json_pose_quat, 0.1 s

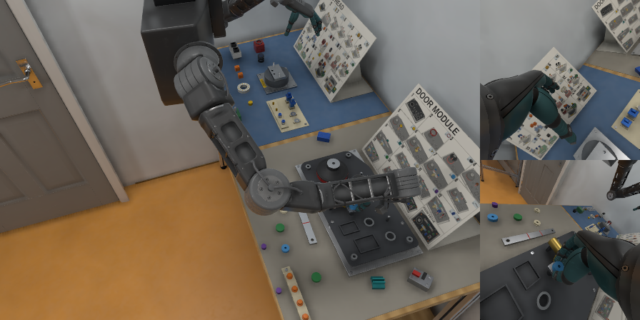R 441 -426 87, -1 0 -100, -60 80 0, 17, tips 15 30 124, 24 62 125, 6 62 125, -10 40 65. L 417 252 254, 0 -1 -100, -98 20 0, 96, tips 15 12 123, 21 -106 124, 4 -106 125, -13 -107 122. Base. Camera 109 -1035 1097, 1 64 -77, 99 -10 -8
{"right": {"position": [0.441, -0.426, 0.087], "rotation": [0.006, 0.314, -0.949, 0.000], "gripper": 0.017, "thumb": [0.015, 0.030, 0.124], "index": [0.024, 0.062, 0.125], "middle": [0.006, 0.062, 0.125], "ring": [-0.010, 0.040, 0.065]}, "left": {"position": [0.417, 0.252, 0.254], "rotation": [0.001, 0.633, -0.774, 0.004], "gripper": 0.096, "thumb": [0.015, 0.012, 0.123], "index": [0.021, -0.106, 0.124], "middle": [0.004, -0.106, 0.125], "ring": [-0.013, -0.107, 0.122]}, "base": [0.000, 0.000, 0.000]}

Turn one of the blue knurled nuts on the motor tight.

{"right": {"position": [0.440, -0.427, 0.088], "rotation": [0.005, 0.063, -0.998, -0.001], "gripper": 0.001, "thumb": [0.017, 0.045, 0.119], "index": [0.023, 0.056, 0.123], "middle": [0.006, 0.054, 0.122], "ring": [-0.010, 0.040, 0.062]}}
